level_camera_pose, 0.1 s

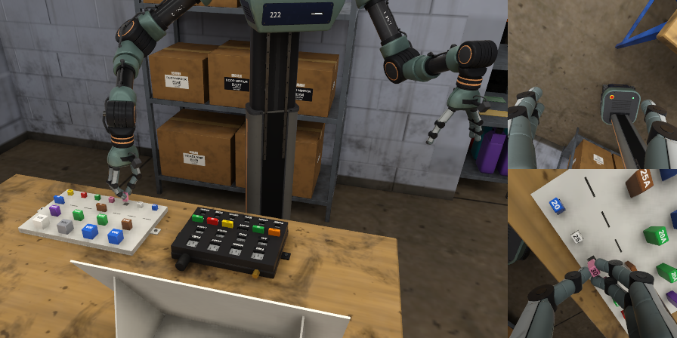R -366 637 1004, -7 99 -8, -66 -11 -74, 1, tips 0 -10 145, 12 11 147, -12 5 145. L 577 474 1058, 0 100 0, -97 0 -24, 126, tips 0 75 145, 12 -74 147, -12 -74 147. Base. Camera 678, 1 48 87, 100 -1 0
R408659501493599492434489426001t500500500i500500500m500500500 L644619515500600500403500476126t500500500i500500500m500500500 B500500500

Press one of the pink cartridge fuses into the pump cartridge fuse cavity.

R413653500492599492434489426000t500507497i500490496m500498499
